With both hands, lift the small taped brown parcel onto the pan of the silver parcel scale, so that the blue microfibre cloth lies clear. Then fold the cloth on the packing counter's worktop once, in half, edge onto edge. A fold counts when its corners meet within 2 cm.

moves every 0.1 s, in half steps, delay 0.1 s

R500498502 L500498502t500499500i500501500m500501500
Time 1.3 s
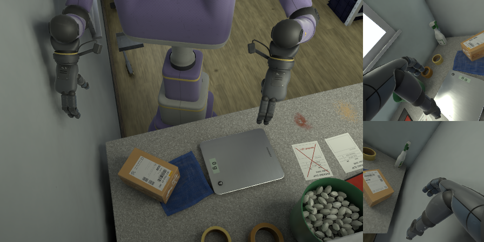C558 R418664370500600500483500402083t517489604i526592607m507592607e400658455 L552665363500600499517501599083t517511604i526408607m507408607e593656442

R502496502500502498500 L498496502t500496501i500505500m500505500
R504494504500504496500 L494494500
R508490503497506490500 L488494497500502502500t500492501i500505500m500505500
R514488503497508486500 L484494495500502504500i500505500m500505500
R520484503497514480500 L481492491500502506500i500505500m500505500
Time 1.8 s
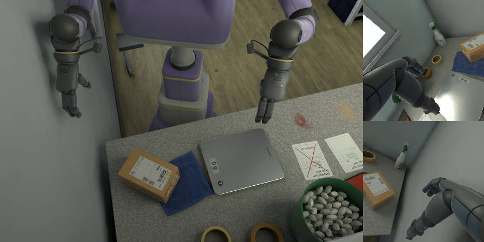C558 R420663370507600499479501402083t517489604i526592607m507592607e401658454 L550665362499600500518501598073t517503606i526414607m507414607e592656440

R526480504496518474500e518504495 L477490487502502506500t500490501i500507500
R530478504496518472500e506500498 L469488486503504508500t500499500i500501500m500501500
R528478504496520470500e502498498 L463486484503504508500t500502500i500501500m500501500
R526478502496522470500e498498498 L459484481503504510500
R526480502496520468500e500500500 L456484477503504512500
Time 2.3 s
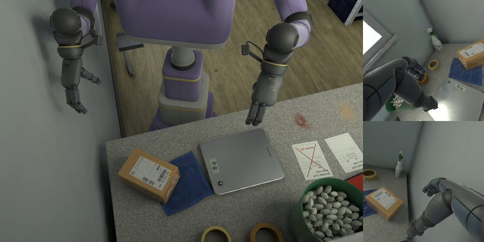C558 R428658370531595493462505408083t517489604i526592607m507592607e404659454 L541662357491600502521500598067t517501606i526418607m507418607e585656434

R524480502496520468500e496500502 L452482475503504512500
R522480503496520468500e506506504 L450480473503506512500
R520480503496522470500e506506504 L450482473503506512500
R520480503496522470500e502504506 L450482475503504512500
R518480503494520470500e498504506 L450482475503504512500
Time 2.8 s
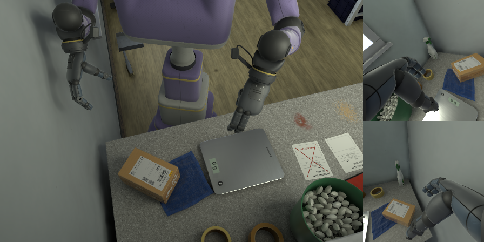C558 R435653370554582481447515416083t517489604i526592607m507592607e404660455 L528658350481598506525499597068t517502606i526418607m507418607e575653425

R518482503496520468500e499506508 L450482473503506514500
R516482503496520468500e507508508 L450482473503506514500
R516482501496522468500e503506508 L448482473503506512500
R516482501496522468500e503506508 L448482475503504512500
R514484501496520470500e497504510 L450482475503504512500
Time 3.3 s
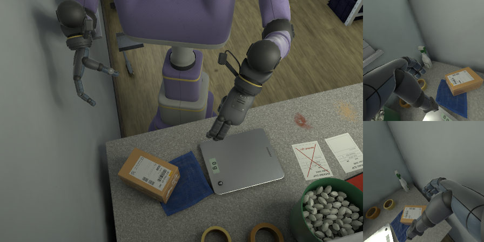C558 R440648369570562465438529427083t517489604i526592607m507592607e404662458 L514654342470595511530499595068t517502606i526418607m507418607e565649418

R512484501496520470500e503508510 L452482475503504512500
R512484501494522468500e511510509 L452482475503506512500
R512484501494522468500e507510510 L454484477503506512500
R510484501496520470500e503506510 L461484478503504512500
R510484501496520470500e501504508 L467486482503502510500e485470481
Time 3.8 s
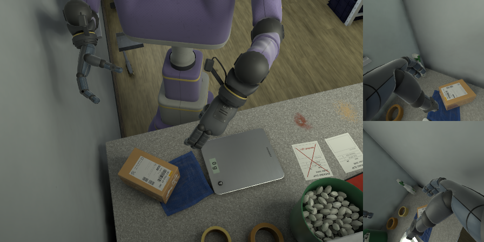C558 R443644368576539449435545438083t517489604i526592607m507592607e405664461 L501650335460590516535499594068t517502606i526418607m507418607e555642412

R510484501496520470500e500504506 L471488484501502508500e497466480
R508488501496518474500e496502504 L477490487500502506500e499470482
R508490501497514478500e502502504 L481490491500502504500e493476486
R504492502497510484500 L486492495500502504500e491484491
R502492502499508490500 L488496499
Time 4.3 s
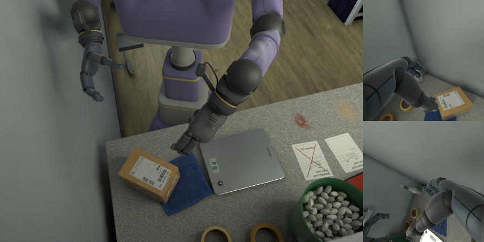C558 R445641367575521437438557446083t517489604i526592607m507592607e406666463 L495648331456588518537500593068t517502606i526418607m507418607e554636408

R502494502500504494500 L494496500500500502500
hold
hold
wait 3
R500496506 L500494506
hold
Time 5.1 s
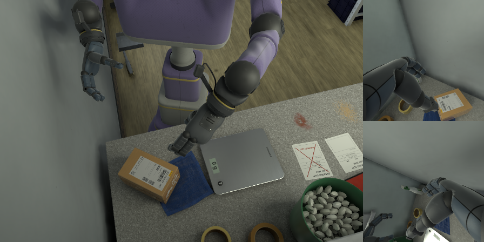C558 R445640367574519435439559447083t517489604i526592607m507592607e407666463 L494648331455587518537500593068t517502606i526418607m507418607e553636408

R500496504
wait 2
R500500502 L500500504
R500506504e500506498 L500506504e496504498
R500514504e500516498 L502514504e496514498
R500522502e500524496 L500522502e494524498
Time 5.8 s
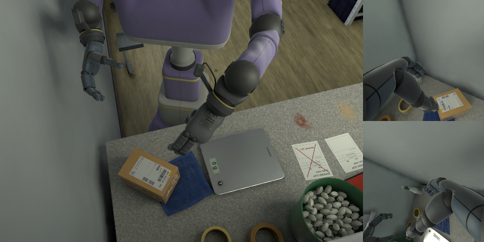C558 R445641367574519435439559447083t517489604i526592607m507592607e407668463 L494649331455588518537500593068t517502606i526418607m507418607e553638408

R500530502e500532496 L500530502e494532498
R500538502e500540498 L500538504e494538498
R500546504e500544502 L500544504e496544500
R500550504e500546504 L500548504e496544500
R500546504e500544502 L500546504e496544498
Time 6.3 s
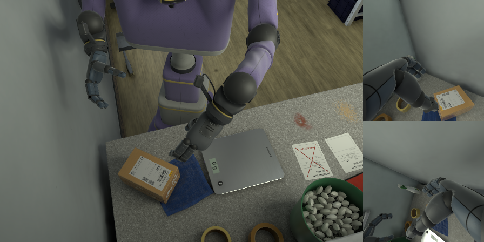C558 R445652367574519435439559447083t517489604i526592607m507592607e407679464 L494660331455588518537500593068t517502606i526418607m507418607e553649408

R500540502e500542496 L500540502e496540498
R500538502e500540494 L500538502e496540496
R500538502e500542496 L500540504e496542496
R500540502e502542496 L500540504e496542498
R500538502e502542496 L500538504e496540496
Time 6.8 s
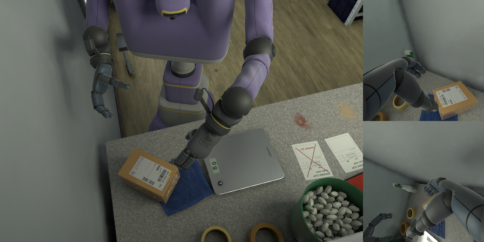C558 R445664367574519435439559447083t517489604i526592607m507592607e407690464 L494672331455588518537500593068t517502606i526418607m507418607e552661408

R500538502e500542496 L500538504e496540496
R500538504e500540496 L500538504e498540496
R500536504e500540496 L500538502e498540496
R500540502e500542496 L500538502e498540496
R500540502e500542496 L500538504e496542496
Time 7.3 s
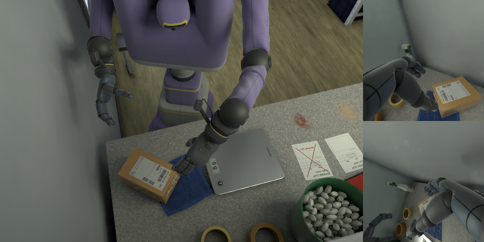C558 R445675367574519435439559447083t517489604i526592607m507592607e407702463 L494683331455588518537500593068t517502606i526418607m507418607e552673408

R500538502e500540496 L500536504e498540496
R500534504e500540494 L500536502e498538496
R500538502e500542496 L500538502500500500500e498542496
R500540502e500542496 L500540502e498544496
R500538502e500542494 L500538504e498544496
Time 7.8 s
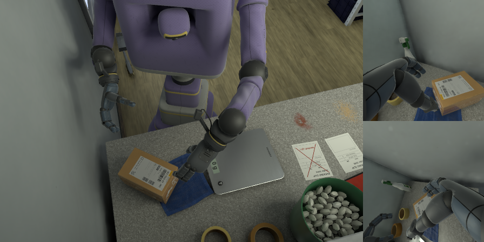C558 R445686367574519435439559447083t517489604i526592607m507592607e407713463 L494694331455588518537500593068t517502606i526418607m507418607e552685407

R500538502e500542494 L500536502e500542494
R500540502e500544496 L500540502e500544494
R502540504e500544496 L500540502e498546494
R500538504e500542494 L500538504e498546496
R500540502e500542494 L500540504e500546496
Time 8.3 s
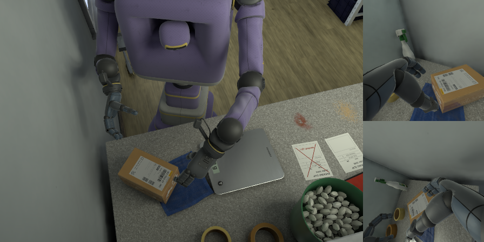C558 R445698367574519435439559447083t517489604i526592607m507592607e407725462 L494705331455588518537500593068t517502606i526418607m507418607e553698406

R500538502e500542494 L500538504e500544494
R500536502e500542494 L500536502e500544494
R500536502e499542492 L502534502e500544494
R500530504e499540490 L502528502e499542492
R500522504e499536486 L500522504e499536492
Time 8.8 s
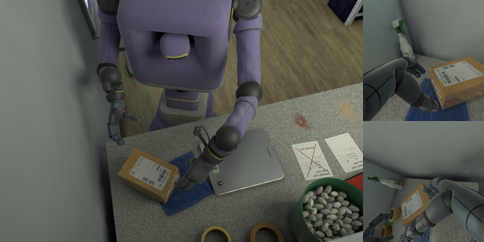C558 R445708367574519435439559447083t517489604i526592607m507592607e406737461 L494716331455588518537500593068t517502606i526418607m507418607e553711405

R500512502e499522490 L500512504e498524494
Re500508494 Le498508496
hold
hold
hold
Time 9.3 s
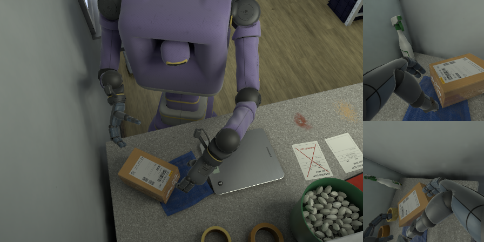C558 R445711367574519435439559447083t517489604i526592607m507592607e406740460 L494718331455588518537500593068t517502606i526418607m507418607e553714404

R500508498 L498508498
R500518494 L494514494e502494496
R497530486 L489526489e504492494
R497540478 L487536483e494492494
R498550472 L483546479
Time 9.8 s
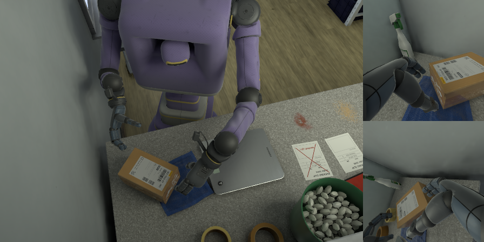C558 R445716365574519435439559447083t517489604i526592607m507592607e407741462 L493723329455588518537500593068t517502606i526418607m507418607e553713404

R500552472 L477546479
R510536475e498496494 L473534492
R523516480e489488481 L472514506
R523502488e489486479 L477502514
R518500493e495490482 L483498511
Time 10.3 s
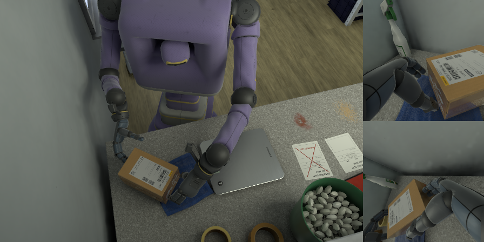C558 R448725358574519435439559447083t517489604i526592607m507592607e406740460 L486732326455588518537500593068t517502606i526418607m507418607e548713404

R514496497500500500500e499494488 L489498509
hold
R510498499 Lt501500500i500501500m500501500
Ri500498501m500498501
R508496499i500497501m500497501 L491496509t502500499
R512488499498496494500 L495488510m500501500
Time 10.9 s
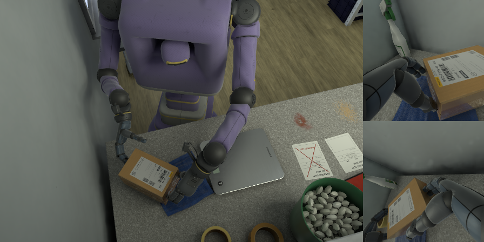C558 R449725357572520434437558449083t517489604i526594606m507594606e405739459 L486732326455588517536500593069t515502606i526417606m507417606e548713404

R516476501497498490500 L499478510
R524458502497496492500i500496501m500496501e498488476 L507462512500502502500t503500500
R534446506498494496500e488476463 L517450517500500502500i500503501e524490492
R551446509498490498500e502478462 L538448524500498502500t504500501
R569454512498488498500i500495502m500495502e510478461 L558454528500496502500
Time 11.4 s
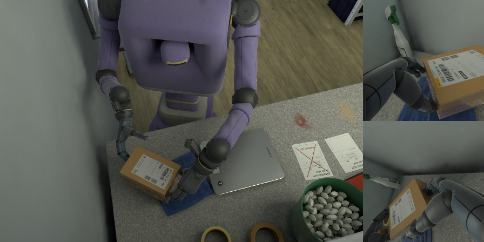C558 R452718358573518434439560448083t517489604i526594606m507594606e405736454 L490724327455588516534500594069t515501605i526416606m507416606e554712403

R583470513498486498500e503476460 L576472535500494504500i500504501
R589484514498484498500i500494502m500494502e502474462 L585488539500492504500t505500500
R593492516498482498500e516482469 L589496540502490502500e580522533
R595492516498480498500e535492476 L589496540502490502500
R595494514498480498500i500494501m500494501e545496477 L591496542500488502500t505500501i500504501
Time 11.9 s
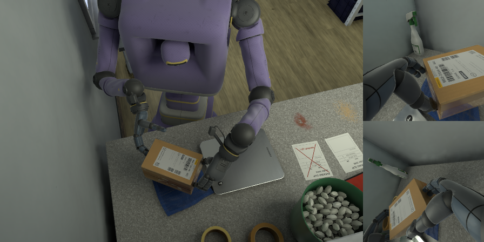C558 R472713361579518442444560442083t517489604i526593607m507593607e408732445 L513720335453588512524500597069t515502605i526417607m507417607e574718412

R593494512498478498500e545494479 L589496544500486502500
R593494512498476498500e543490479 L587498547500484502500t506500501
R593492512498474498500e541486477 L587498547500482504500i500504500
R591492510498472498500e539484475 L587498548500480504500t503496500m500501500
R591494508500472498500e538482473 L585498549500480502500t502489501i500508500m500504500
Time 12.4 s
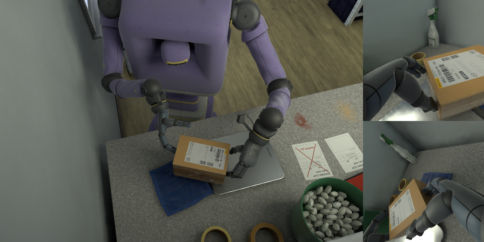C558 R494713364588519456454559433083t517489604i526591606m507591606e419729440 L539720345451587503508501600069t516502606i526418607m507418607e592722427

R591492508500470498500e534474468 L583496549500478502500t502482501i500513500m500507500
R591492506498468498500e519458459 L583496551500476504500t502485500i500512500
R590492504498468498500e513444451 L582498553500476504500t502495500i500507500m500503500
R588494504498468498500i500497501m500497501e515438449 L577500551500478502500t501504500i500503500m500499500
R581504507500472496500e517444457 L565510544500482502500t500508500i500501500
